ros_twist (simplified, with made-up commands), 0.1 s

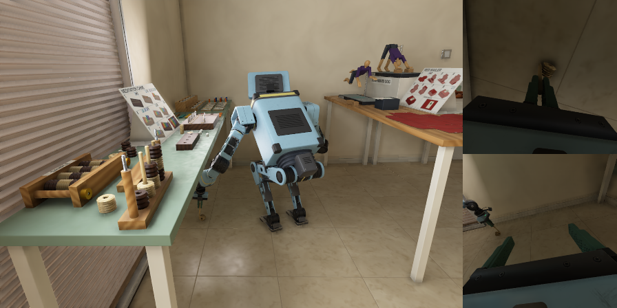R 500 -61 332, 36 90 -23, 93 -37 1, 110. L 250 582 120, 11 10 -99, -31 -94 -13, 9. Base. Camera -1490 835 1109, 91 -27 -32, -30 -95 -5

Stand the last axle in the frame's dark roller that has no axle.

right_twist: {linear: {x: 0.000, y: 0.000, z: 0.000}, angular: {x: 0.00, y: 0.00, z: 0.00}}
right_gripper: {position: 0.110}
left_twist: {linear: {x: -0.083, y: -0.101, z: -0.003}, angular: {x: -0.19, y: -0.19, z: 0.00}}
left_gripper: {position: 0.000}
cmd_vel: {linear: {x: 0.000, y: 0.000}, angular: {z: 0.00}}
